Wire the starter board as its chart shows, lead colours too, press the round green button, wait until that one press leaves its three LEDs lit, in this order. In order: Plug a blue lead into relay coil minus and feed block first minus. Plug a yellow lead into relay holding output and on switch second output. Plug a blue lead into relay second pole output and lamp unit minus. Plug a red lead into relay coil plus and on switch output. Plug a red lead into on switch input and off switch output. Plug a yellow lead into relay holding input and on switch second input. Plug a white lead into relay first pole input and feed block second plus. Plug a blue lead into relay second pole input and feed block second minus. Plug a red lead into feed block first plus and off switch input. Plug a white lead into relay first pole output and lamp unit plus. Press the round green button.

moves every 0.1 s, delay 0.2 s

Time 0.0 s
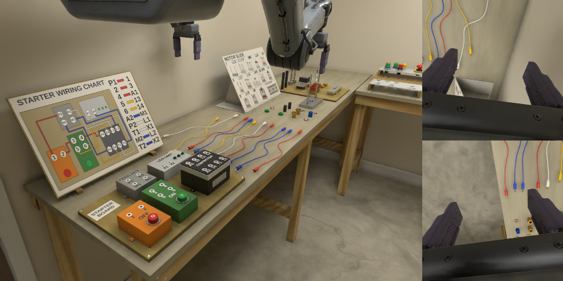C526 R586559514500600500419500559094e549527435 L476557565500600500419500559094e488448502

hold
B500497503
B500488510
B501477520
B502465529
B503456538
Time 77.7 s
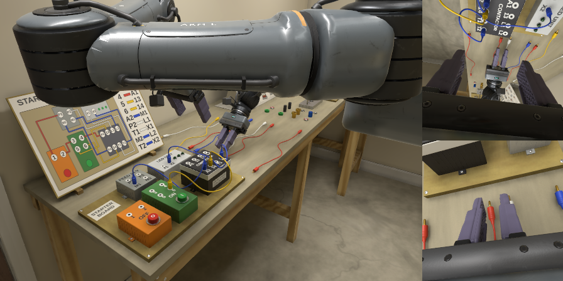C526 R510620482453564439421501561023e605527515 L490570432529587540419500559075e464514330

hold
R500501499499500501500
R501504499497499502500
R503508497494499504500
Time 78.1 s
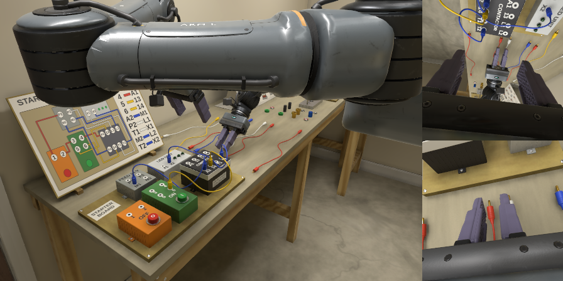C526 R510621482453564439421500561023e605528515 L490570432529587540419500559075e464514330

R503512496491499506500
R504514496491498507500
R503512497494499505500
R502510498
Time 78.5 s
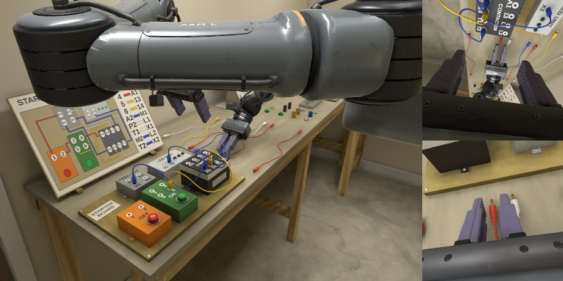C526 R511625481450554432420501560023e605533514 L490570432529587540419500559075e464514330

R500508499499500501500
R499505500
R500503500
hold
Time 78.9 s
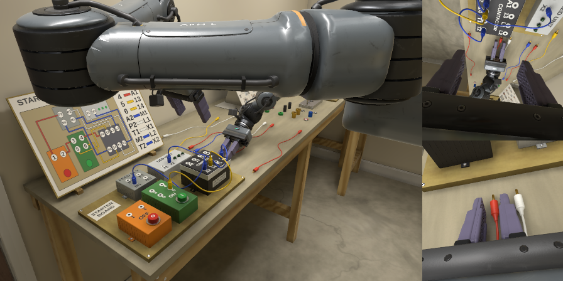C526 R512629480449550430419500559023e605539512 L490570432529587540419500559075e464514330

hold
R500500501501500500478
hold
hold
hold
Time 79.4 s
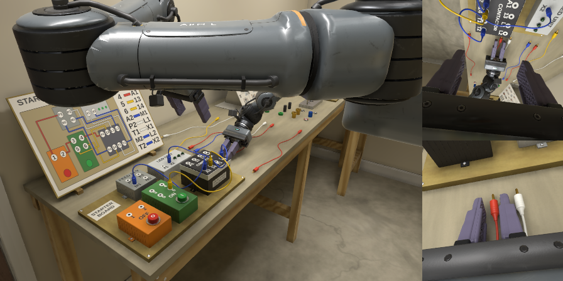C526 R512629480449550430419500559023e605539512 L490570432529587540419500559075e464514330

hold
R500500500500500500500
hold
hold
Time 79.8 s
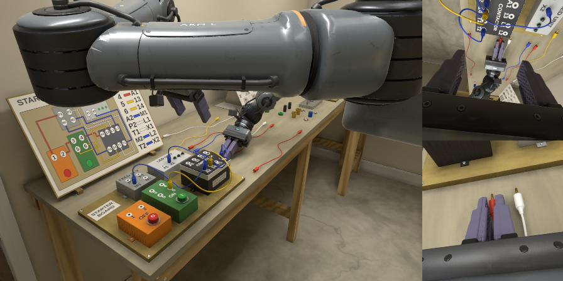C526 R512629480449550430419500559011e605539513 L490570432529587540419500559075e464514330

R500494500501500499500
R499486500502500497500
R498473500502502494500
R496460499500505491500e507469509
R493449498496509487500
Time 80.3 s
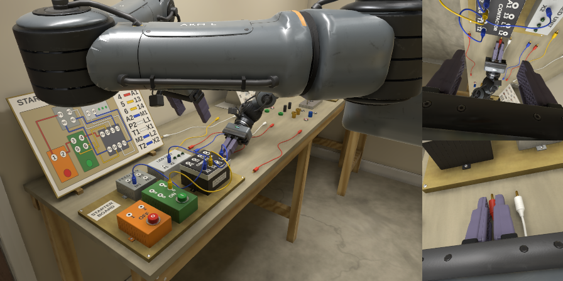C526 R512626480450552431419501559011e605536513 L490570432529587540419500559075e464514330

R490443497492512484500
R488441496489514482500
R487442496488516481500
R486441495489517480500
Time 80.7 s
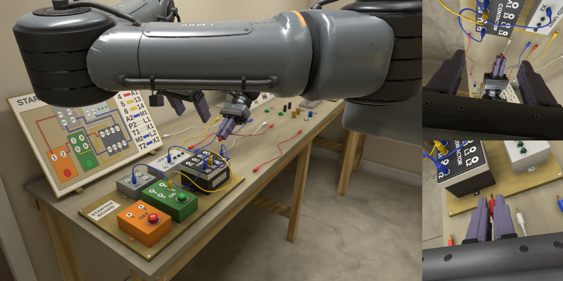C526 R509605480451558435430519569011e610523517 L490570432529587540419500559075e464514330

R487441495489517480500
R487441495488517480500
R487442495488517480500e491476497 L501501502
R488446496490515483500 L502501509e499497509
